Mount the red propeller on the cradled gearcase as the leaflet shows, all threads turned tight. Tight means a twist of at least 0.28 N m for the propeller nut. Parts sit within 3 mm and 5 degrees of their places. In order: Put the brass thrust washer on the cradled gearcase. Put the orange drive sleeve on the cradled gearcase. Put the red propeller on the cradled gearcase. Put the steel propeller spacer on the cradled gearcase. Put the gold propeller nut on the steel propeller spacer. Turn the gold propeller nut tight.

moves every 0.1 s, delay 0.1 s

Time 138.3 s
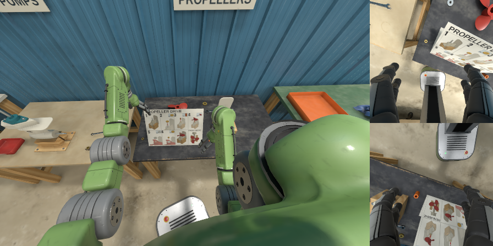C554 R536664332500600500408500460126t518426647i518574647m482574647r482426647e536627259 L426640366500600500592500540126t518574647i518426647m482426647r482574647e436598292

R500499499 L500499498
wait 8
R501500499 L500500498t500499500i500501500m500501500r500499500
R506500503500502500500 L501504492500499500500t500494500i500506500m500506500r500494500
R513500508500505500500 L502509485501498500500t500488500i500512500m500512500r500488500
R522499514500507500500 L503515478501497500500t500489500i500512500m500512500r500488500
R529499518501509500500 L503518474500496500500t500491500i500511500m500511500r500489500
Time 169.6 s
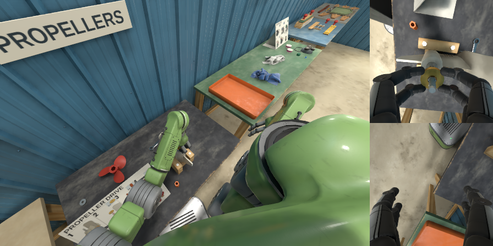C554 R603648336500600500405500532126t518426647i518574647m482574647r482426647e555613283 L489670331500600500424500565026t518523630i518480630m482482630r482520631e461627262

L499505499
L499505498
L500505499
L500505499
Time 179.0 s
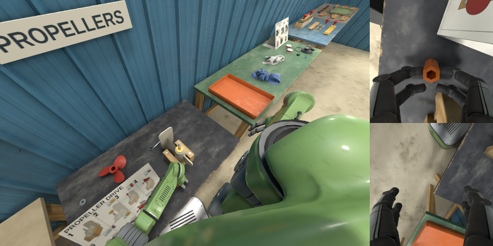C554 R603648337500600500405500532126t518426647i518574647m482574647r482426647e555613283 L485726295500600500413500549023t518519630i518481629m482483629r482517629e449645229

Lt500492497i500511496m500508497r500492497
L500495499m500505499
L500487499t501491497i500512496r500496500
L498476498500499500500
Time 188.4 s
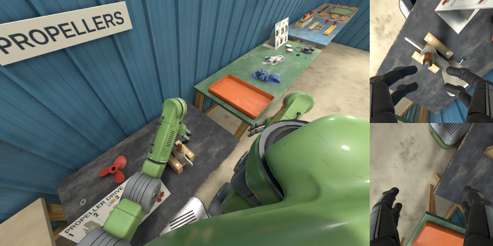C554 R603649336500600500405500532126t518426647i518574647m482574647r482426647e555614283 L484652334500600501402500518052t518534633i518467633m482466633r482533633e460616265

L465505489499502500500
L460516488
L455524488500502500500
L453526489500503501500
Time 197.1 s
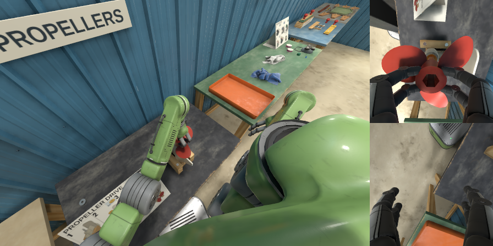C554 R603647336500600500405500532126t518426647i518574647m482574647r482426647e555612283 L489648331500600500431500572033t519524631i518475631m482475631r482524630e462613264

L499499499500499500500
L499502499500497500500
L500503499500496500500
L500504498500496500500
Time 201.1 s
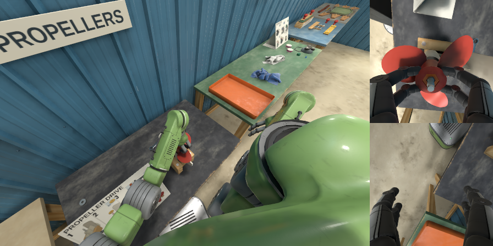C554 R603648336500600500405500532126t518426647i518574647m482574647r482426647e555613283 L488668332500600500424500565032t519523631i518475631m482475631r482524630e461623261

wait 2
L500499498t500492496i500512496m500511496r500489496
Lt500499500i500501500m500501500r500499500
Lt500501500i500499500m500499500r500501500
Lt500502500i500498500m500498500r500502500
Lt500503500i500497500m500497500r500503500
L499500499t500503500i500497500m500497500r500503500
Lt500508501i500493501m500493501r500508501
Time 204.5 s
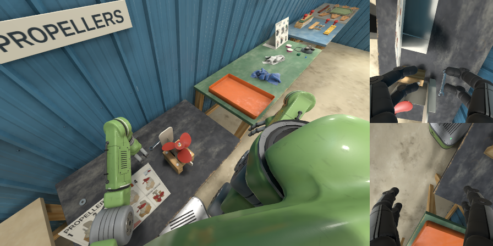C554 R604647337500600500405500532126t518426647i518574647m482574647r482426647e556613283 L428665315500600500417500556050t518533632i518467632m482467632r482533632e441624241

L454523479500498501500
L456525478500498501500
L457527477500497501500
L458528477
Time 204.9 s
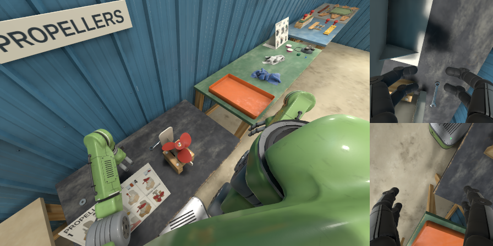C554 R604647337500600500405500532126t518426647i518574647m482574647r482426647e556613283 L409675306500600500416500554050t518533632i518467632m482467632r482533632e439628237

L459530477500498501500
L460531476500498500500
L460531476500498500500
L460531476500498501500
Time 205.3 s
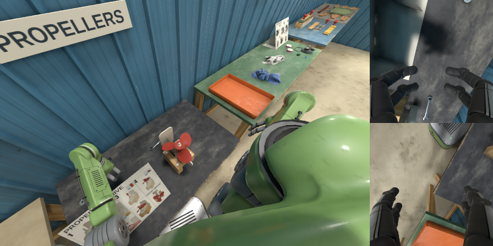C554 R604647337500600500405500532126t518426647i518574647m482574647r482426647e556613283 L392688297501600500414501551050t518533632i518467632m482467632r482533632e436632235

L460530477500498501500
L460529476500497501500
L459528476
L458527476500498501500
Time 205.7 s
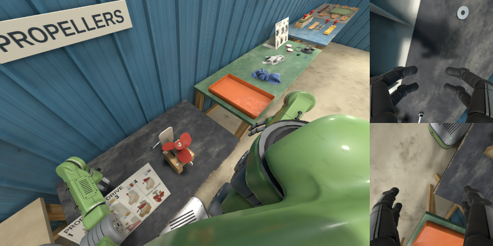C554 R604647337500600500405500532126t518426647i518574647m482574647r482426647e556613283 L375700287501600500412501548050t518533632i518467632m482467632r482533632e430635236

L457526476500498501500
L457525477500498501500
L459523478500498501500
L463520480500498502500
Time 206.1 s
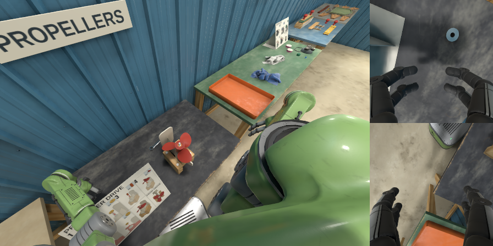C554 R604647337500600500405500532126t518426647i518574647m482574647r482426647e556613283 L360710279501600500411501546050t518533632i518467632m482467632r482533632e422635238

L470515484
L479510489500499501500
L487506494
L495502497
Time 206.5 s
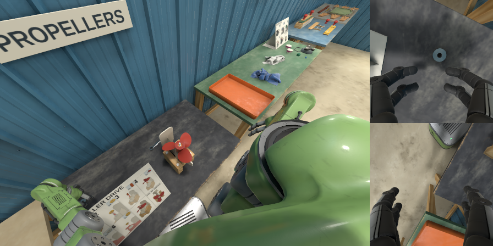C554 R604647337500600500405500532126t518426647i518574647m482574647r482426647e556613283 L346718272501600500410501544050t518533632i518467632m482467632r482533632e412633239

hold
hold
hold
hold
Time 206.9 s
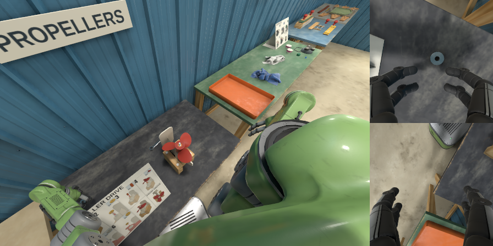C554 R604647337500600500405500532126t518426647i518574647m482574647r482426647e556613283 L345718272500600500410500544050t518533632i518467632m482467632r482533632e411633239

hold
hold
hold
L501500500
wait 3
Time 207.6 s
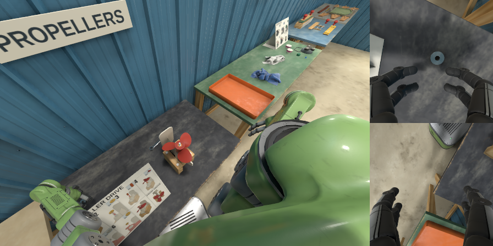C554 R604647337500600500405500532126t518426647i518574647m482574647r482426647e556613283 L345718272500600500410500544050t518533632i518467632m482467632r482533632e412633239

L494503495t500495499i500505499m500505499r500495499
L488507491500499500500
L485511489
L486515490t500496499i500503499m500504499r500496499e480487503
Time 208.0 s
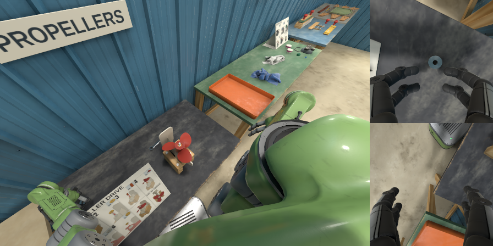C554 R604647337500600500405500532126t518426647i518574647m482574647r482426647e556613283 L341721269500600500410500543041t518528631i518471631m482472631r482529631e407631240

L492521493i500503498
L497524497t500493498i500509497m500509497r500491497
L501523499t501500500i500502499m500502499r500498499
L501515500t500497499i500508498m500508497r500492497
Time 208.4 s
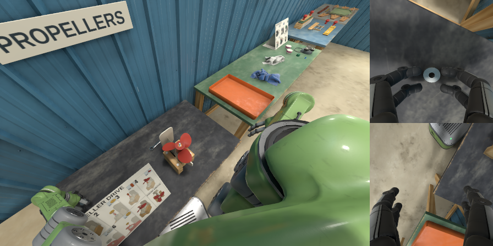C554 R604648337500600500405500532126t518426647i518574647m482574647r482426647e556614283 L339731268501600500410501543031t518523629i518476629m482477629r482523629e401629242

L501508499t500502501i500498501m500497501r500503501
hold
Li500496502r500504502
Lt500502501m500498501
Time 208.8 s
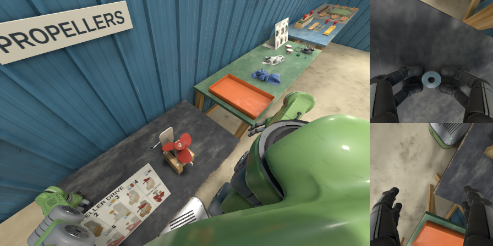C554 R604648337500600500405500532126t518426647i518574647m482574647r482426647e556614283 L339734268500600500410500543033t518524630i518476630m482476630r482524630e398627243

Lt500497501i500502501m500502501r500498501
L501500500t500494500i500505500m500504500r500496500
L501501500m500505500r500495500
L501502499i500505500m500505500r500495500
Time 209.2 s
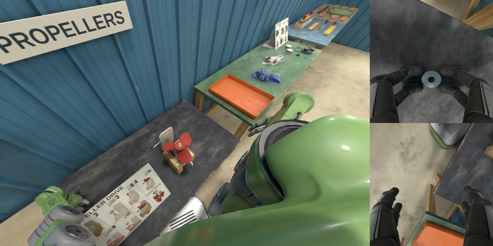C554 R604648337500600500405500532126t518426647i518574647m482574647r482426647e556614283 L339734268500600500410500543025t518520630i518479630m482478630r482522630e398627243

Lt500498500i500505500m500505500r500495500
Lm500504500r500496500
Lt500498500i500505500m500504500r500496500
Lt500497500i500504500m500504500r500496500
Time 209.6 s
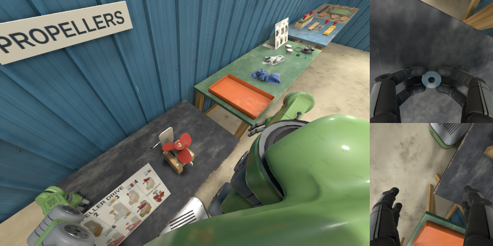C554 R604648337500600500405500532126t518426647i518574647m482574647r482426647e556614283 L339734268500600500410500543019t518518630i518483630m482483630r482517630e398627243

Li500502501m500504501r500496501
Lt500496500i500499500m500504500r500501500
Lt500502500m500502500
Lt500499499i500504498m500502498r500497498
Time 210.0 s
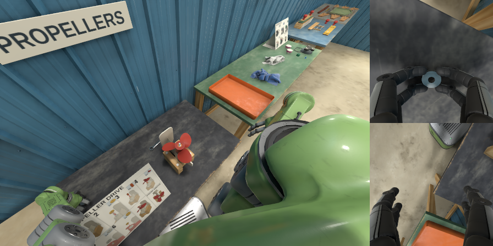C554 R604648337500600500405500532126t518426647i518574647m482574647r482426647e556614283 L339734268500600500410500543016t518516630i518484630m482486630r482516630e397627243

Lt500497498i500507497m500505497r500493497
Lt500495497i500509496m500507496r500490496
Lt500495498m500507497
Lr500491497
hold
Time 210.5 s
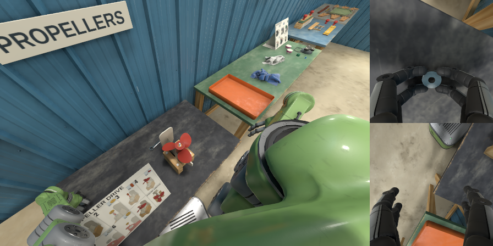C554 R604648337500600500405500532126t518426647i518574647m482574647r482426647e556614283 L339734268500600500410500543015t518516630i518484630m482486630r482516630e398627243

hold
L501492499
L503484500
L510477506500499500500
L520474511500497500500
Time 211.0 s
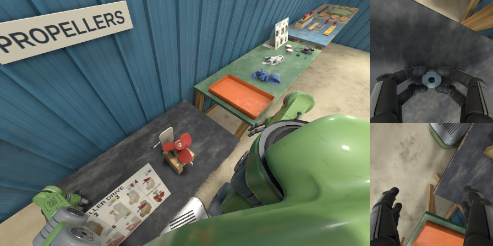C554 R604648337500600500405500532126t518426647i518574647m482574647r482426647e556614283 L341728269500600500410500543015t518516630i518485630m482487630r482516631e404630241

L530471517500496500500
L536469522500496500500
L540470525500496500500
L540471526501495499500
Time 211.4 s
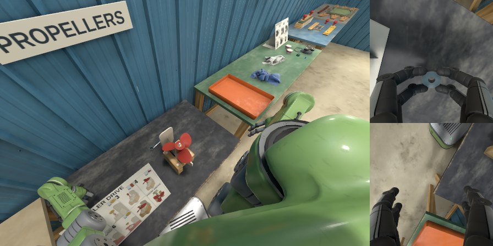C554 R604648337500600500405500532126t518426647i518574647m482574647r482426647e556614283 L354716277499600500407499538015t518516630i518485630m482487630r482516631e419634239

L541472526501495499500
L542472525500495499500
L543473524500495499500
L543474524500495499500
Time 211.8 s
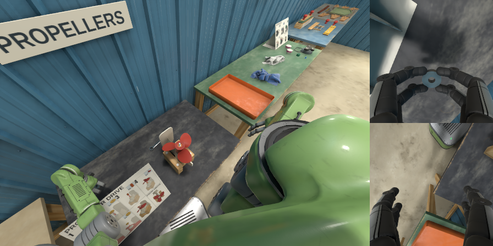C554 R604648337500600500405500532126t518426647i518574647m482574647r482426647e556614283 L372704288499600500405499531015t518516630i518485630m482487630r482516631e430634237

L544474524500496499500
L544474524500496499500
L545475524500495499500
L545476523500495499500
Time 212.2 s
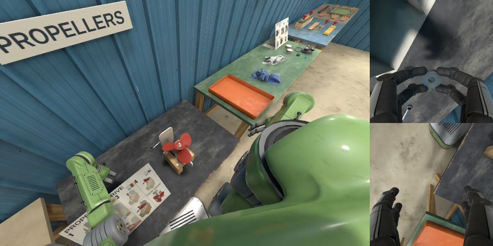C554 R604648337500600500405500532126t518426647i518574647m482574647r482426647e556614283 L390694298499600500403499524015t518516630i518485630m482487630r482516631e436633236

L545476522500495499500
L545475522501495499500
L545475522501495499500
L545475522500495499500
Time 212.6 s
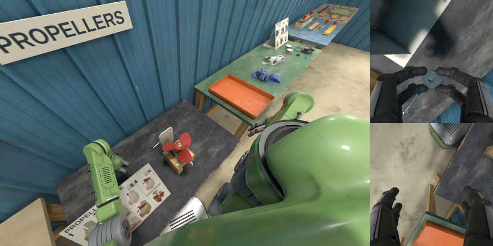C554 R604648337500600500405500532126t518426647i518574647m482574647r482426647e556614283 L409683307499600500402499517015t518516630i518485630m482487630r482516631e440632237

L545474522500496499500i500508497m500507496r500491495
L545474522500496499500
L546476521500495499500
L546477520500495499500
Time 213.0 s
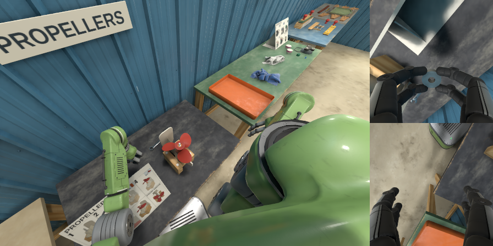C554 R604648337500600500405500532126t518426647i518574647m482574647r482426647e555614283 L428673317499600500401499511015t518516630i518485630m482487630r482515631e442628243

L547477519500496499500
L548478518500496499500
L549480517501496499500
L549482516501496499500
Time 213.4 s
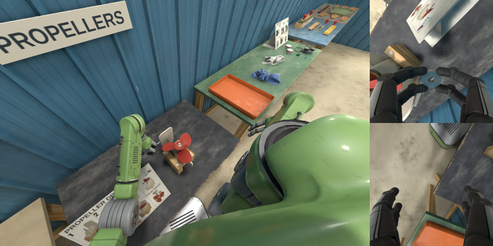C554 R604648337500600500405500532126t518426647i518574647m482574647r482426647e555614283 L448664325499600500400499505015t518516630i518485631m482486630r482515631e447624251

Re500501500 L550485515500496499500e516485520
L551487515500495499500
L552490515500495499500
L550494514501496499500
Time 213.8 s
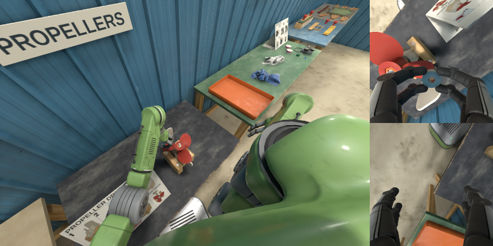C554 R604649336500600500405500532126t518426647i518574647m482574647r482426647e555615283 L470660331499600499400499498015t518516630i518485631m482487630r482515631e454620260

L545497513501497499500
L537501511501497499500
L527502508500497499500
L517502504
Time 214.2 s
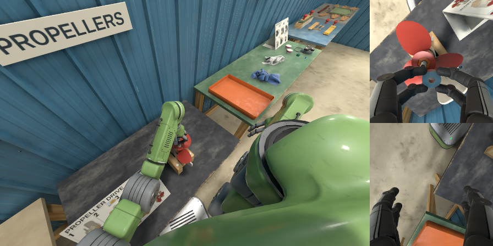C554 R603649336500600500405500532126t518426647i518574647m482574647r482426647e555615283 L486660336499600499400499493015t518516630i518485631m482486630r482515631e461618267

L507501501501499500500
hold
L499499499501500499500
hold
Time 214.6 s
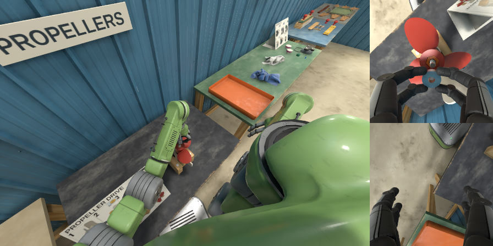C554 R603649336500600500405500532126t518426647i518574647m482574647r482426647e555615283 L489661337500600500400500492015t518516630i518485631m482486630r482515631e462619267

hold
hold
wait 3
L498499498
hold
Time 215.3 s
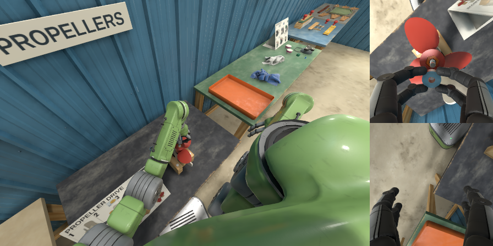C554 R603649336500600500405500532126t518426647i518574647m482574647r482426647e555615283 L489661337500600500400500492015t518516630i518485631m482486630r482515631e462619267

L499499498
hold
hold
L499499497
L499499495
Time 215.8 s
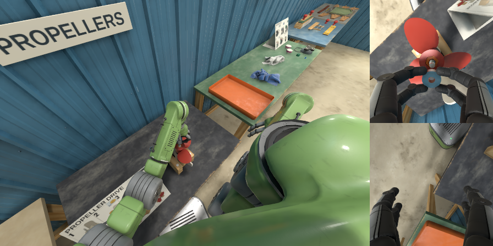C554 R603649336500600500405500532126t518426647i518574647m482574647r482426647e555615283 L488661337500600500400500492015t518516630i518485631m482486630r482515631e462619267

L500500494
L500500493
L500500493
L500500493
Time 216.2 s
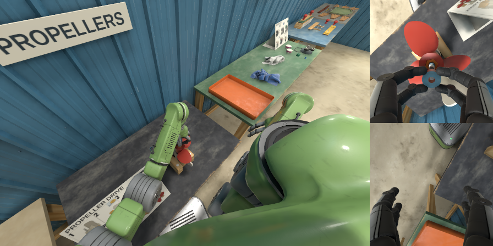C554 R603649336500600500405500532126t518426647i518574647m482574647r482426647e555615283 L488661335500600500400500492015t518516630i518485631m482486630r482515631e462620265

L500500493
L499500493
L499500493
L499500493
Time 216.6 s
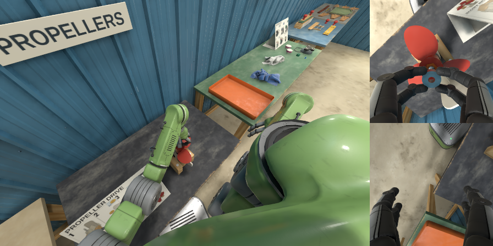C554 R603649336500600500405500532126t518426647i518574647m482574647r482426647e555615283 L488661332500600500400500492015t518516630i518485631m482486630r482515631e461621263

L500501495
L500503496
L499505498
L499505499
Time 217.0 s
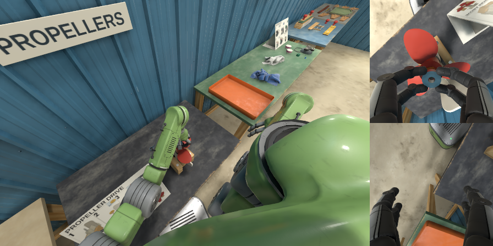C554 R603649336500600500405500532126t518426647i518574647m482574647r482426647e555615283 L488663331500600500400500492015t518515630i518484631m482486630r482515630e461622262

L499505499
L499505498
L499505498
L499505498
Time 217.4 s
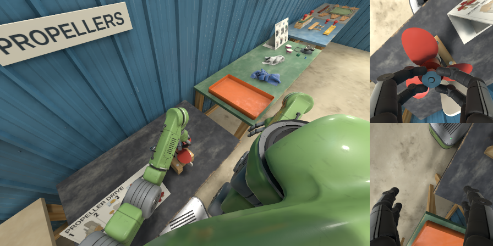C554 R603649336500600500405500532126t518426647i518574647m482574647r482426647e555615283 L488665331500600500400500492015t518515630i518484631m482486630r482515630e461623262

L499504499
L499505499
L499504499
hold
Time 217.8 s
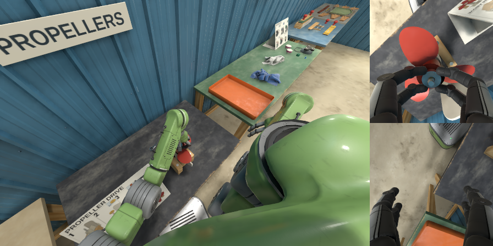C554 R603649336500600500405500532126t518426647i518574647m482574647r482426647e555615283 L488667331500600500400500492015t518515630i518484631m482486630r482515630e461624262

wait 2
Lt500498499i500504498m500504498r500495498
Lt500501500i500501500m500501500r500499500
Li500499500m500499500r500501500
Lt500502500i500498500m500498500r500502500
Lt500503500i500497500m500497500r500503500
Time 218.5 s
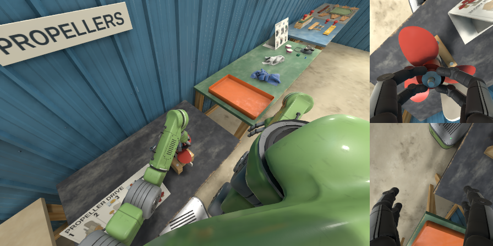C554 R603649336500600500405500532126t518426647i518574647m482574647r482426647e555615283 L488667331500600500400500492016t518516630i518484631m482486631r482516631e461624262

Lt500503500i500496500m500497500r500504500
Lt500506500i500494500m500492500r500506500
hold
Lt500503500m500495500
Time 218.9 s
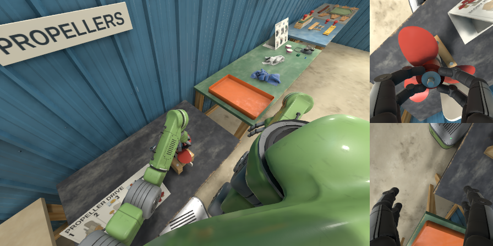C554 R603649336500600500405500532126t518426647i518574647m482574647r482426647e555615283 L488667331500600500400500492026t518521630i518479631m482480631r482521631e461624262

hold
hold
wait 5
L500494498
L500486498
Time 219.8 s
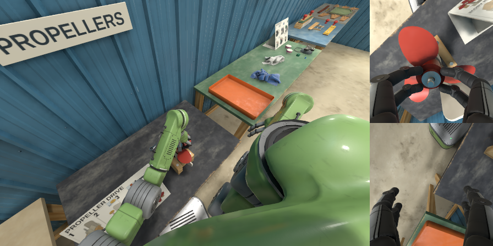C554 R603649336500600500405500532126t518426647i518574647m482574647r482426647e555615283 L488667331500600500400500492030t518523630i518477631m482477631r482523631e461624262

L496478497500499500500
L489474495500498500500
L478477492500496500500
L466485489500493500500
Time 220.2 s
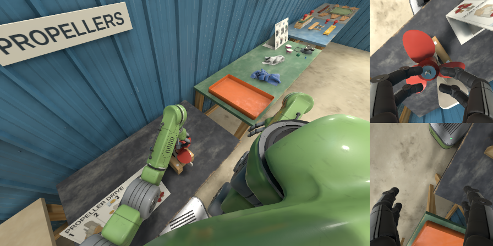C554 R603649336500600500405500532126t518426647i518574647m482574647r482426647e555615283 L484657330500600501401500489030t518523630i518477631m482477631r482523631e459620261

L456496486499491500500
L450505483499490501500
L447512482499489501500
L447515482500489501500
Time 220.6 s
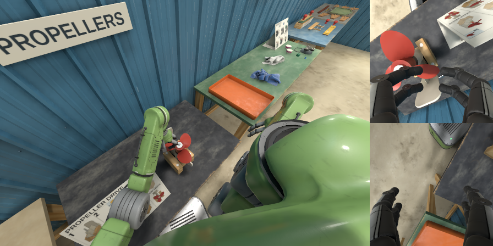C554 R604649337500600500405500532126t518426647i518574647m482574647r482426647e555615283 L464658324500600500403500475030t518523630i518477631m482477631r482523631e451622253

L448518483500489501500
L448519482500488501500
L448519482500488500500
L449520481500488500500
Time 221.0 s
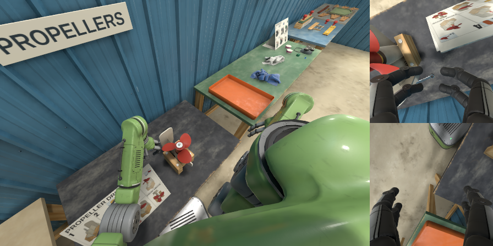C554 R604649337500600500405500532126t518426647i518574647m482574647r482426647e555615283 L443666317500600500409501459030t518523630i518477631m482477631r482523631e445628244

L449520481499488501500
L449520480499488501500
L450519479500488501500
L451519477500488501500
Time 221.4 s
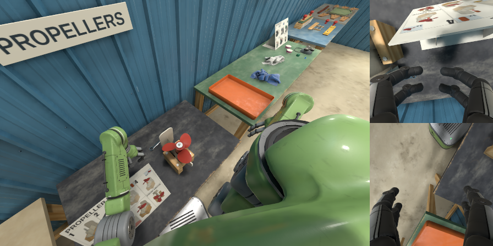C554 R604649337500600500405500532126t518426647i518574647m482574647r482426647e556615283 L422674309501600500417500444030t518523630i518477631m482477631r482523631e441633238

L452519476500489501500
L453519474500489501500
L453518472500489501500
L454517471500490501500
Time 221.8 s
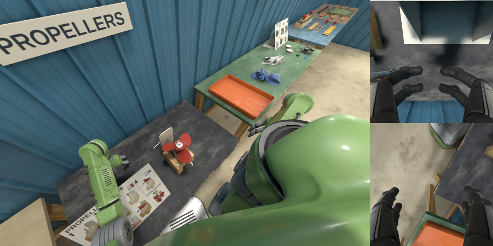C554 R604649337500600500405500532126t518426647i518574647m482574647r482426647e556615283 L402682299501600500427500431030t518523630i518477631m482477631r482523631e439636234

L454517469500491501500
L455517467500492501500
L456517466500492501500
L458516465500493501500
